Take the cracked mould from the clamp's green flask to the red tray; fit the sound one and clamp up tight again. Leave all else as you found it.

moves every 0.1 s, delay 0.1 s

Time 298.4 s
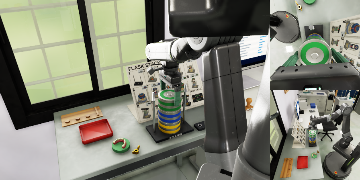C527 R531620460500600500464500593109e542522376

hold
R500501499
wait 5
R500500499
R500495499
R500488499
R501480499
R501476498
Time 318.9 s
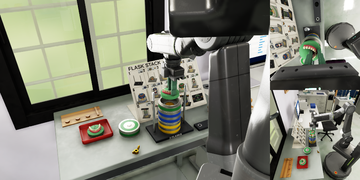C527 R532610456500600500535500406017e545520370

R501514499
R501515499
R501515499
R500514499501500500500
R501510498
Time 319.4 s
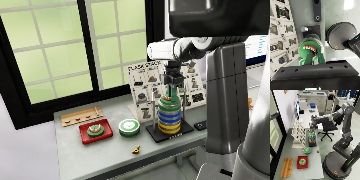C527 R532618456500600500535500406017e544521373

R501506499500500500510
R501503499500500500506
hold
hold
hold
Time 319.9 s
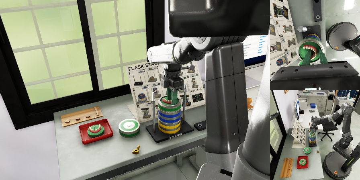C527 R532621456500600500535500406027e543521374

hold
hold
hold
R500490499
R500479499
R499467499
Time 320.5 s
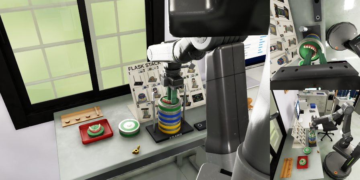C527 R532618456500600500535500406023e544521373

R494459500
R479463502500498500500
R463474505500496500500
R453487506500496500500
R450496507500496500540
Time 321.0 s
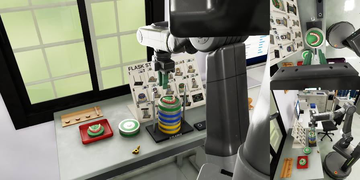C527 R520601457500600500538500408023e542520369

R450500507500495501540
R451504507500495501540
R454514506500495500540
R459526505500494500540
R471537504500494501540
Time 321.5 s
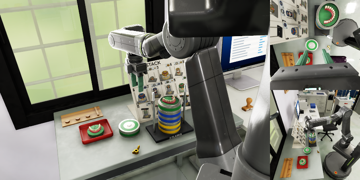C527 R493606461501600500547499412061e530525377

R482544503500495501540
R489548501501495501521
R492549500501495501500
R495546500500496500500
R496541500500497500500
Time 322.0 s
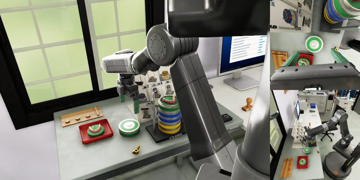C527 R484631462500600500555500417110e520532385

R497534500500497501500
R498526500500497501500
R499517500
R499510499501499500500
R500505499
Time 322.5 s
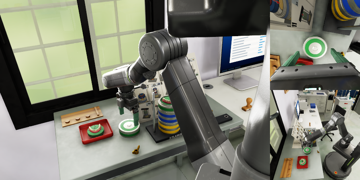C527 R482647463500600500559500419110e515538391

hold
hold
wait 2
R500508499
R500518498
R500525498
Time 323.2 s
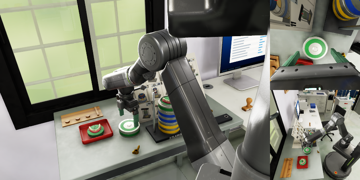C527 R482649462500600500559500419110e515539392

R500526499
R500521499
R500512499500500500478
R501505499
R501502499
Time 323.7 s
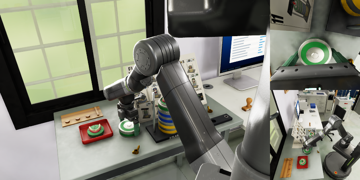C527 R482661462500600500559500419110e511544396

hold
hold
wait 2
R501493500
R501485500
R502474499500501500500
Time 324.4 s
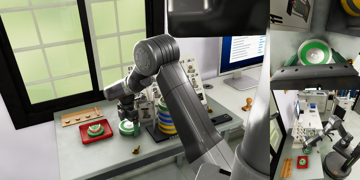C527 R482660462500600500559500419104e511544396

R503464499500502500500
R504455500500503500500
R505450499500504500500
R505448499500504500500
R505448499500504500500
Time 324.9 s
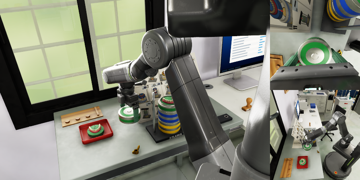C527 R484638462500600500555500416104e517536389

R505448499500504500500
R506447499500503500500
R509448499500503500500
R514451498500504500500
R525458497500505500500
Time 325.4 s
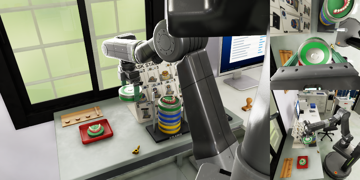C527 R488610462500600500549500413104e525528381

R536466497500505500500
R545479496500504500500
R550490496500504500500
R551497496500504500500
R550502496500504499500
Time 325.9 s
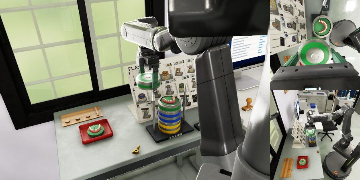C527 R510598461499600500541500409104e536523374

R544509496500504499500
R536515496500503500500
R524519497
R514520498
R506516499
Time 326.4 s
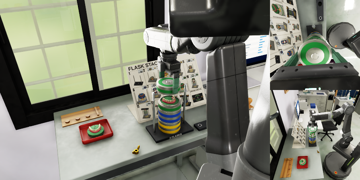C527 R530606460499600500537500407104e544520372

R502509499
R501503499
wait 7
R500498498
hold
hold
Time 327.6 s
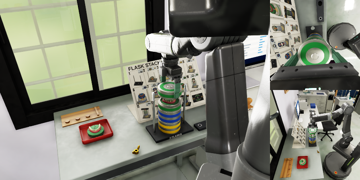C527 R530610460500600500537500407104e543521373

hold
R500505498
R500513498
R500516499
R501515499
R501512499
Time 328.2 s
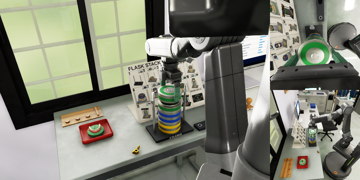C527 R530615460500600500537500407104e543522375

R500508499501501500510
R500504498
R501501498
hold
hold
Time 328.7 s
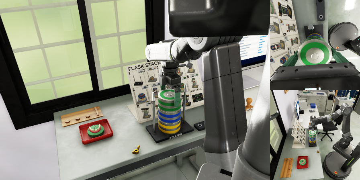C527 R530620459500600500536500407110e542522376

hold
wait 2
R500489499
R503479499
R515473501
R528473503
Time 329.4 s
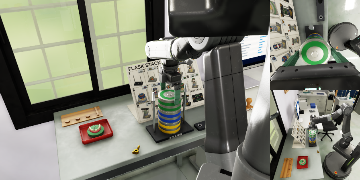C527 R530617460500600500536500407110e543521374

R542483505
R551494506
R554499506
R554500506500500499460
R554503506500500499460
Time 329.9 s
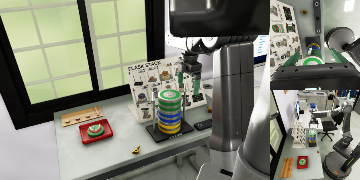C527 R554608463499600500536501407110e551521375

R552510506500500500460
R546522505
R537534504500500499473
R525543503
R516549501
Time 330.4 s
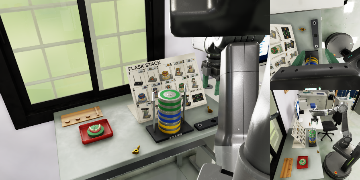C527 R580618467499600500536500407070e559525384

R510549500
R507544500
R506536499
R505528499
R503519499
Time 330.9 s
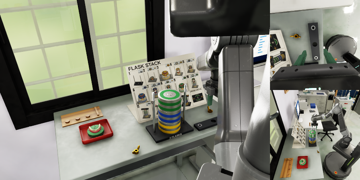C527 R586643468500600500536500407060e562532396

R501512499
R501505499
hold
hold
hold
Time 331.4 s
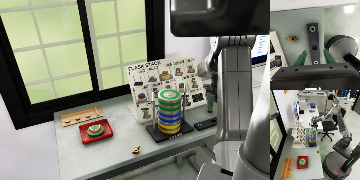C527 R587649468500600500536500407060e563534399

hold
R499507500
R499516500
R499523500
R499524499
R499519499
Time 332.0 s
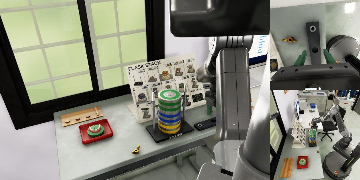C527 R587657468500600500536500407060e563536402

R500511499500500500468
R500505499
R500502499
hold
hold
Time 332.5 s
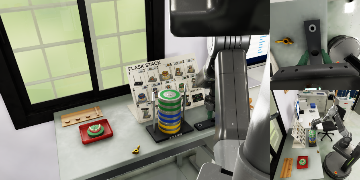C527 R586662468500600500536499407044e563539406

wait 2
R500493499
R499485499
R498472499
R497460499
R496451499
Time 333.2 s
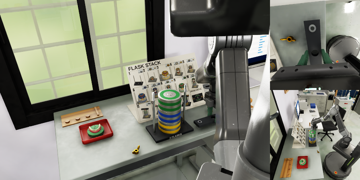C527 R586655468500600499536499407044e563537403

R495448498
R495446498
R495445498
R495445499501500500500
R494445499
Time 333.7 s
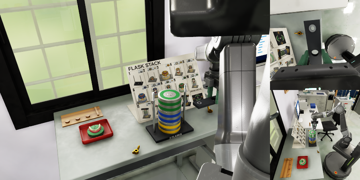C527 R583627468500600500536500407044e560527389

R493445498
R489448498
R478459496
R465472494
R455485493
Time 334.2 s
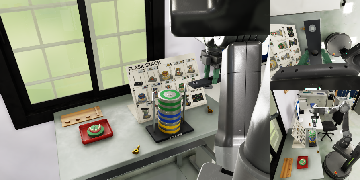C527 R574602466500600500536500407044e557522378

R450493492
R449497492
R449497492
R453497492
R458497493
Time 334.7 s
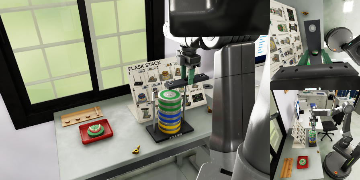C527 R547600462501600500536500407044e549520372

R466497494
R473497495
R482497496
R489497497
R495497498
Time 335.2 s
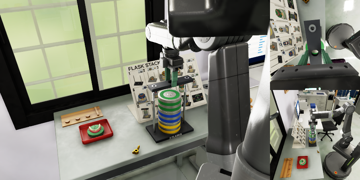C527 R531600460500600500536500407044e545520370

hold
hold
R501496499
hold
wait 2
R500503499
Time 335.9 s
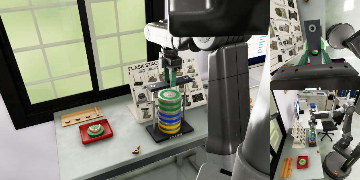C527 R530600460500600500536500407044e544520370

R500509499
R501512498
R501513498
R501513499
R500512498
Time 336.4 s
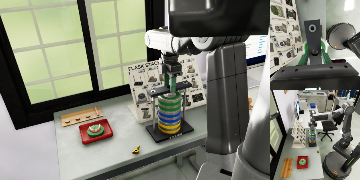C527 R530607460500600500536500407044e544520372

R500507498
R500506498500500500518
R501503499
hold
hold
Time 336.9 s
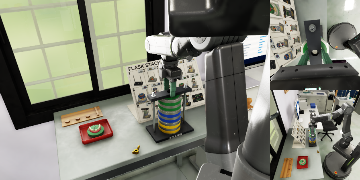C527 R530612460500600500536500407044e543521373

hold
R500500499
hold
hold
hold
R501490499
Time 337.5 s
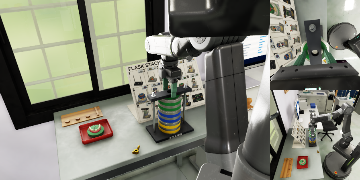C527 R530612460500600500536500407062e543521374

R500480498500499500500
R493474492500493500500
R484473485500485500500
R473482476500477500500
R465493469500472500500
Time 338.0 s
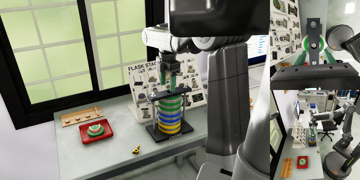C527 R527602457500600500547500412062e544519368

R461498467500470500500
R461499467500469501500
R462503467499466501500
R463508468499464500500
R467520472500462500500
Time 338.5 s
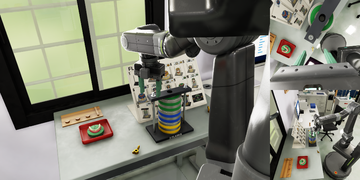C527 R506601439500600500588500453062e542517357

R473531476500460501500
R482541483499462501500
R490547490500465500500
R494550494500466500500
R496548495500468501500
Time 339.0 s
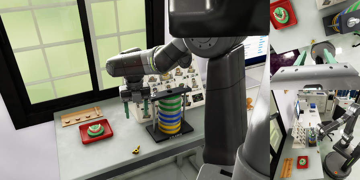C527 R493620427501600500597499524062e536518358

R497545496500471501500
R497540496500474500500
R497533497500478500500
R498525497500483501500
R499517498500489501500
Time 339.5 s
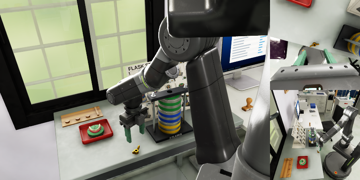C527 R490644425500600500571500570062e526523367

R500510499500493500500
R500505499
hold
hold
hold
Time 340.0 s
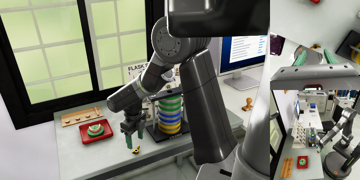C527 R490649425500600500562500578062e523524369

R501499500
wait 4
R501500500
hold
hold
R501499500
hold
R501501500
R501507500
R501515500
R501521500
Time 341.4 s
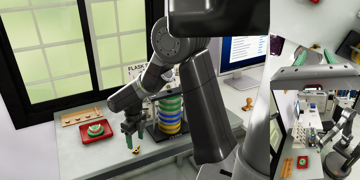C527 R490651425500600500562500578062e522525370

R501523499
R501517499
R500510499501500500468
R500505500
hold
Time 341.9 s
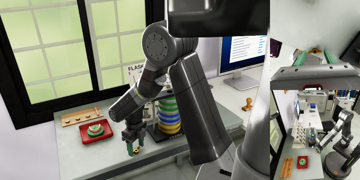C527 R490660425500600500562500578062e517529375

R501500500
hold
hold
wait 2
R501493500500499500500
R501484500500496500500
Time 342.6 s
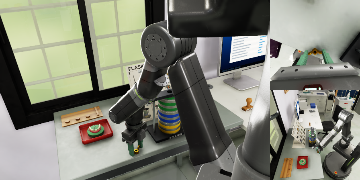C527 R490661425500600500562500578049e517529375

R502474500500491500500
R502465501500486500500
R503456502500480500500
R504450503500475500500
R504448503500473500500
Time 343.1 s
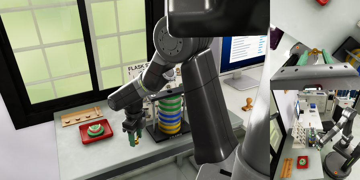C527 R491645426500600501544499590049e525523368

R503447503500473500500
R503447503500473500500
R504447504500472499500
R507448507500471499500
R511451512499469500500
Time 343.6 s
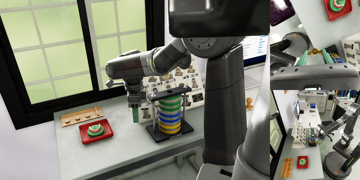C527 R492616428500600501492499600049e537517357

R519460521499466500500
R525471530500466500500
R528484534501470500500
R528494533501475500500
R525498527500480500500
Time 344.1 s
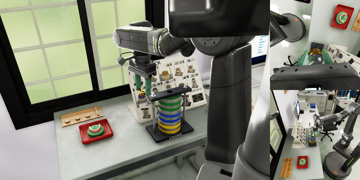C527 R503597441499600500436500577049e541517359

R520499521500485499500
R514500515501489499500
R508500509501493500500
R504499503
hold
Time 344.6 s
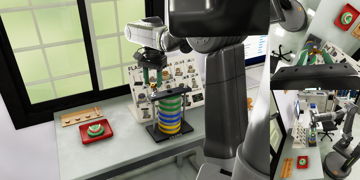C527 R512596452500600500418500557049e540519366

hold
hold
hold
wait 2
R500506499
R500512499500501500500
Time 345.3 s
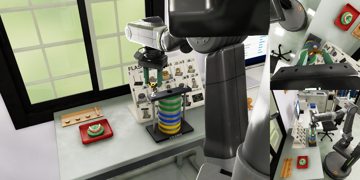C527 R512597452500600500418500557049e540519366

R500515499
R501515499
R501512499
R501509499
hold
